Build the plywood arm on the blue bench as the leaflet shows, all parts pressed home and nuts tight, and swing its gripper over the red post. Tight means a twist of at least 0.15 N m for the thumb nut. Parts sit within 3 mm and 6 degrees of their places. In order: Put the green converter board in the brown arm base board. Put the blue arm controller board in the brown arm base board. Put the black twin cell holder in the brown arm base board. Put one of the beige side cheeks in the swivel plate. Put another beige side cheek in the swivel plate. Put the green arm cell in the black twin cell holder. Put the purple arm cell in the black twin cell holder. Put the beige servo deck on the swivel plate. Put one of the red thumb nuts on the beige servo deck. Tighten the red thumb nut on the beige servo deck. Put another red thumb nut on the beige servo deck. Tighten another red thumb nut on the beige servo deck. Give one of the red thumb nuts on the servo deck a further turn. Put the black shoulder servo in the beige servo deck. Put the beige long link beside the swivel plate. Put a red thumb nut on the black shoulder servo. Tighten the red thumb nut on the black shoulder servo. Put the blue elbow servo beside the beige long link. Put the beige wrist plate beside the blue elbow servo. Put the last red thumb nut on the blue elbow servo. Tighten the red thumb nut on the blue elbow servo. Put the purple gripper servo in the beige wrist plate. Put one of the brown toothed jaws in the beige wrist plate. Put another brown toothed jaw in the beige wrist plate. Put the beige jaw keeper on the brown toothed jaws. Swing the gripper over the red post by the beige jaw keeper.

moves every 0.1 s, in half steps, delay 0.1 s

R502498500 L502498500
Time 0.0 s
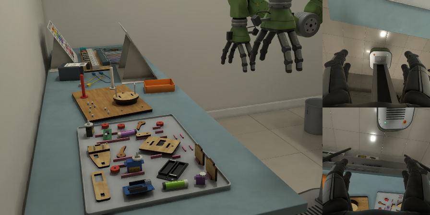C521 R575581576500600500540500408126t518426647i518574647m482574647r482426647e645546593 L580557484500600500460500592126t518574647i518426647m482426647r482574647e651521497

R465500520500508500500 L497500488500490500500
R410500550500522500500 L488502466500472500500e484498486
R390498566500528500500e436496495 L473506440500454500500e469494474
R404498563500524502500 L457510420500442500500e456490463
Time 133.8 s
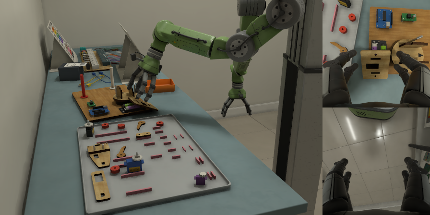C521 R602677683500600500400500494126t518426647i518574647m482574647r482426647e596564625 L475601559456588485462497592092t518554647i518446647m482446647r482554647e569554530

L505522498499502502500
L505530498
L503530499
L501524498
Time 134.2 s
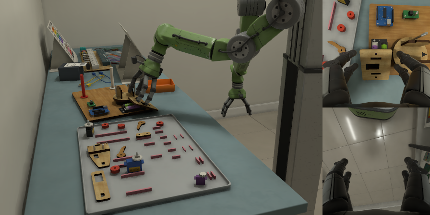C521 R602677683500600500400500494126t518426647i518574647m482574647r482426647e596564625 L475605559455588485463497593092t518554647i518446647m482446647r482554647e570555530

L503520499
L503516499
L501512498
L501506498
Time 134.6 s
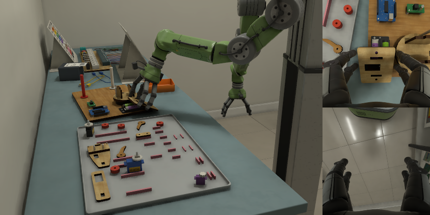C521 R602677683500600500400500494126t518426647i518574647m482574647r482426647e596564625 L475610559455588485463497593092t518554647i518446647m482446647r482554647e570556530

Lr500501500
hold
hold
Lr500502500
hold
L501500498
hold
Lt500499500
Lr500502500
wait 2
Lt500494500i500505500m500505500r500496500
Lt500489500r500490500
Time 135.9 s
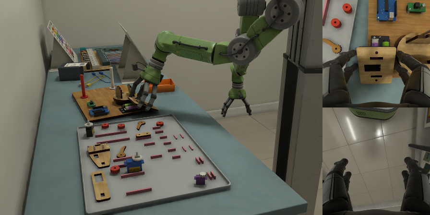C521 R602677683500600500400500494126t518426647i518574647m482574647r482426647e596564625 L475611559455588485463497593092t518554647i518446647m482446647r482554647e570556530

Lt500495500i500505500m500505500
Lt500502500i500501500m500501500r500501500
L502502496t500497500i500511500m500511500r500493500
Lt500490500i500521499m500520499r500484499
Lt500484499i500526498m500525498r500475498
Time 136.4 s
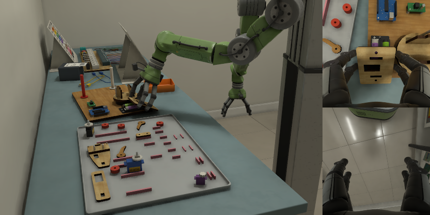C521 R602677683500600500400500494126t518426647i518574647m482574647r482426647e596564625 L475611559454588485463497593086t519551647i518449646m482450646r482551647e570556530

Li500523498
Li500522499m500521499
hold
hold
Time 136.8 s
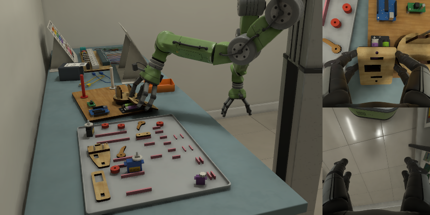C521 R602677683500600500400500494126t518426647i518574647m482574647r482426647e596564625 L475611559454588485463496593082t519550646i518452646m482453646r482550647e570556530

L501496498
L501492498
L501486498
L501476498
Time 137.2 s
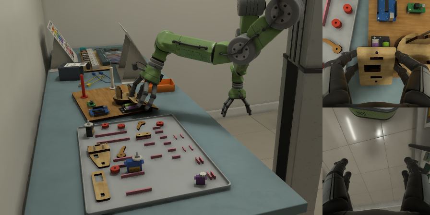C521 R602677683500600500400500494126t518426647i518574647m482574647r482426647e596565625 L475610559455588485463497593082t519550646i518451646m482453647r482550646e570556530

L500456500
L500436500
L503428499
L503430499
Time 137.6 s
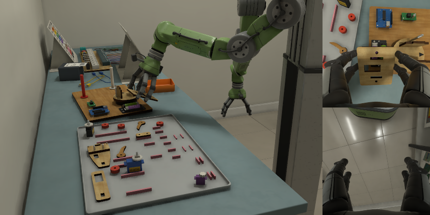C521 R602677683500600500400500494126t518426647i518574647m482574647r482426647e596564625 L475600559454588485463497593082t519550646i518451646m482453647r482550646e570554530

L501438498
L501452498
L501474498
hold
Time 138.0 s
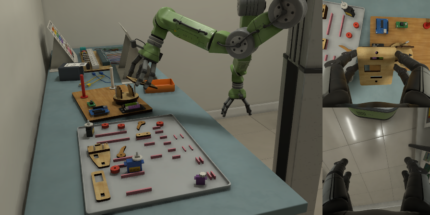C521 R602677683500600500400500494126t518426647i518574647m482574647r482426647e596564625 L475588559454588485463497593082t519550646i518451646m482453647r482550646e568551530

hold
hold
hold
L489486510501500498500
L474476523502500495500
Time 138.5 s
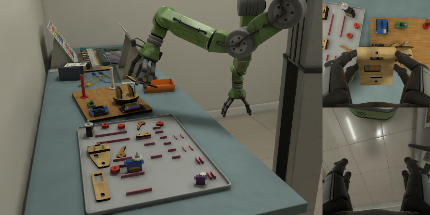C521 R602677683500600500400500494126t518426647i518574647m482574647r482426647e596564625 L475588560455588485463497593082t519550646i518451646m482453647r482550646e568551531

L467478529506502487500
L469490530510502478500
L463494534512500474500
L456496539513500475500
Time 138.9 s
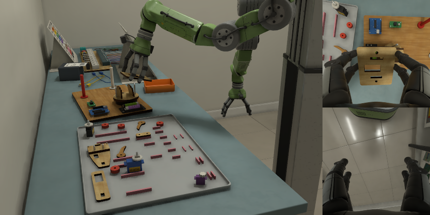C521 R602677683500600500400500494126t518426647i518574647m482574647r482426647e596564625 L468585566465593489463497593082t519550646i518451646m482453647r482550646e558545536

L456498539514502473500
L459500537513502475500
L463506534512500479500
L470516528509500484500
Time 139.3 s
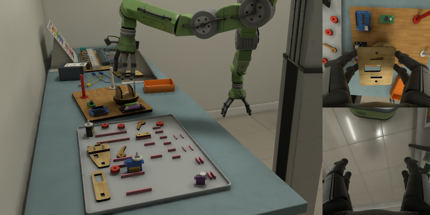C521 R602677683500600500400500494126t518426647i518574647m482574647r482426647e596564625 L459586575484599497463496593082t519550646i518451646m482453647r482550646e540535543

L480530520506500492500
L491540509
L499538502
L503528499
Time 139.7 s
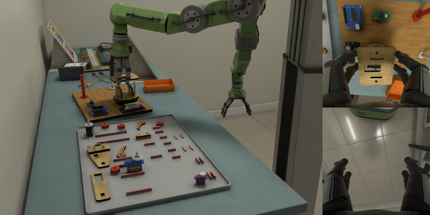C521 R602677683500600500400500494126t518426647i518574647m482574647r482426647e596564625 L455592579490600500462496592082t519550646i518451646m482453647r482550646e531531546

L503514499
hold
hold
hold
hold
